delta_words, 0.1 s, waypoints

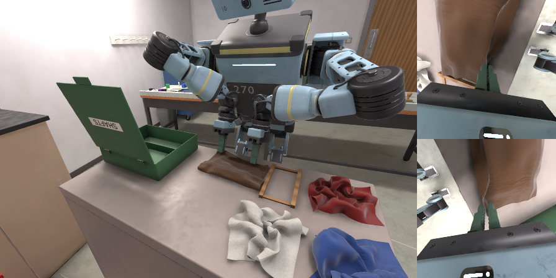R 35 395 708, -19 94 -28, -51 -34 -79, 10. L 152 396 612, -19 94 -28, 52 34 78, 2. Base. Camera 420, -2 44 90, 100 5 0

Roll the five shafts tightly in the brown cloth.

R right 2 away 4 open 20 L right 2 away 4 tipaway 0 open 21 B500501500
